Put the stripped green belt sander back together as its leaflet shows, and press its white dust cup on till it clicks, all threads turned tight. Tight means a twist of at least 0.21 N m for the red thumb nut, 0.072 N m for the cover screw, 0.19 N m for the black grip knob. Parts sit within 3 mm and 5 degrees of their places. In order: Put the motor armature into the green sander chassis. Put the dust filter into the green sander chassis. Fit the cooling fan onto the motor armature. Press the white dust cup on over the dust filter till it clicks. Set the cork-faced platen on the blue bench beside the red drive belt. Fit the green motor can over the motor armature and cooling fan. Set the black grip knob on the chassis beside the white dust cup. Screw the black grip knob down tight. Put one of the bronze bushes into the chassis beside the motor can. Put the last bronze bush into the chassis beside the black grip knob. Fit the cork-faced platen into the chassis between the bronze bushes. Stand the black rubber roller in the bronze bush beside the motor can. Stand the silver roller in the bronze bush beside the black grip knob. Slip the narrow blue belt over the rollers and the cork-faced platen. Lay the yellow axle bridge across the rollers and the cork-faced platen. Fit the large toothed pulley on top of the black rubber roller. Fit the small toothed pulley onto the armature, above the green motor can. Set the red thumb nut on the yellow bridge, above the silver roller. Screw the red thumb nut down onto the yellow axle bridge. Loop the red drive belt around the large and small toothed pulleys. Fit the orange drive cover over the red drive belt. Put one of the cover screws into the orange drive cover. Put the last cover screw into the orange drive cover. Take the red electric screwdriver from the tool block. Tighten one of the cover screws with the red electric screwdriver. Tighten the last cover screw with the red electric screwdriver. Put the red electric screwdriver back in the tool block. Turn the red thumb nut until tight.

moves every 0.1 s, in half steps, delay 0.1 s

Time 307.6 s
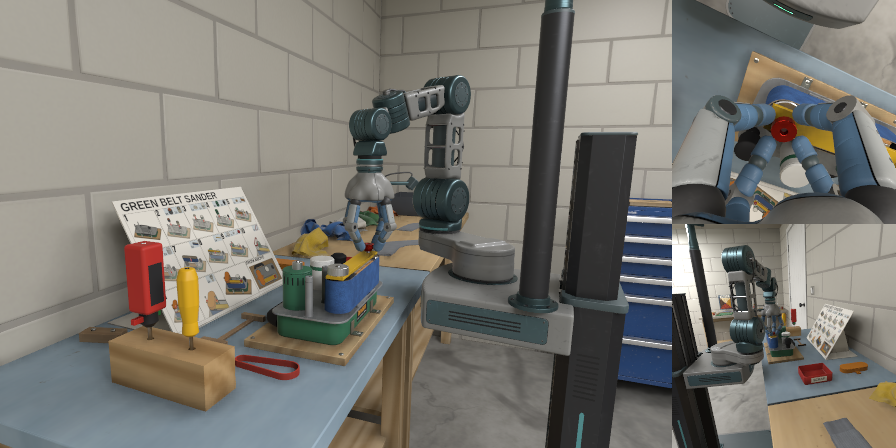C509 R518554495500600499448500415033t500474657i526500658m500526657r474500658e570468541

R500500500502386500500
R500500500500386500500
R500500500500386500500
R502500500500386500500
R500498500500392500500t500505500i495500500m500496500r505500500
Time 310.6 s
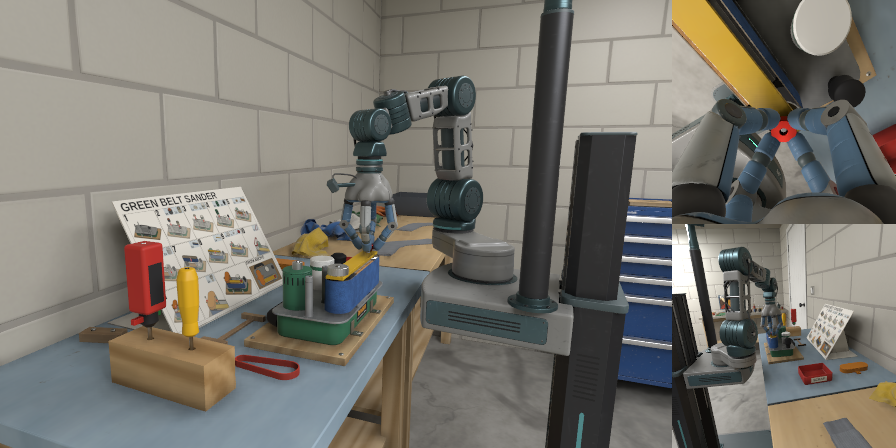C509 R518555495500600500541499591019t500481656i519500657m500519656r481500657e573469537

hold
R500496498500504502500
hold
hold
R500496498500514500500t500517491i473499484m500475485r526499484
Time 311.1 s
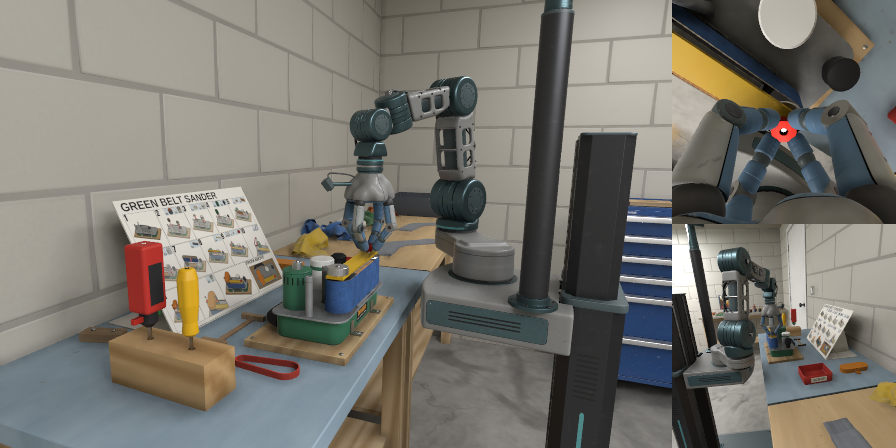C509 R518555495500600500551500586019t500481656i519500657m500519656r481500657e573469537

R500496498500520500500t500506498i490500496m500491496r509500496
R500494498500476500500t500499500i501500500m500501500r499500500
R500496498498420500500t500497500i503500500m500503500r497500500
R500498500498390500500t500496499i504500499m500504499r496500499
R500498500500384500500m500502499
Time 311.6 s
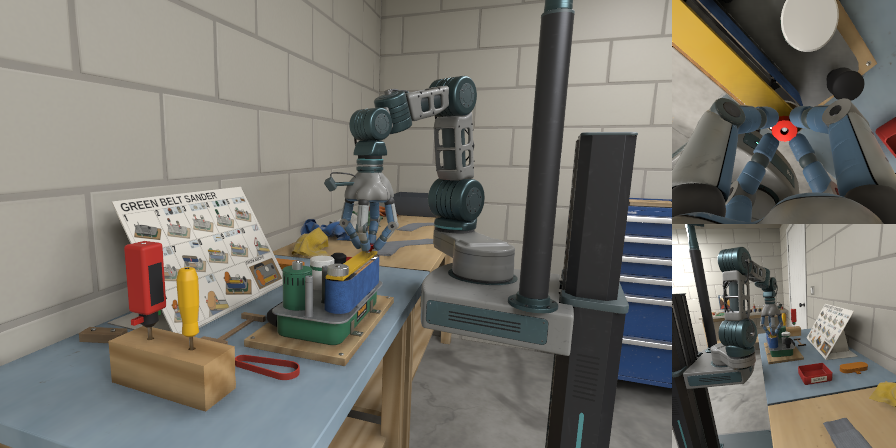C509 R518554495500600500503500600028t500477657i524500657m500523657r477500657e573469538

R500500500500384500500r498500500
R500500500500386500500i502500500r498500500
R502500500500386500500t500499501m500501501r498500501
R502500500500386500500m500502501
R500500500500386500500t500499501
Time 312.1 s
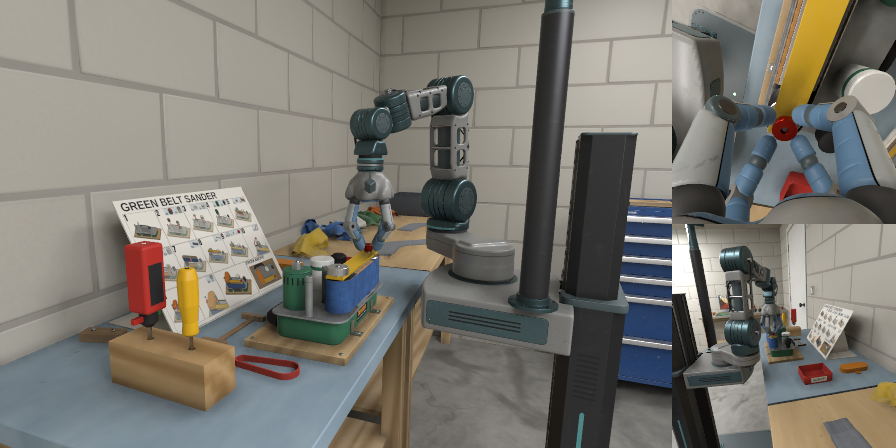C509 R518554495500600500415500552031t500475657i526500657m500525657r474500657e571469540

R500500500500386500500
R500500500500386500500t500499500
R500500500500386500500i501500500m500501500
R500500500500386500500
R500500500502386500500
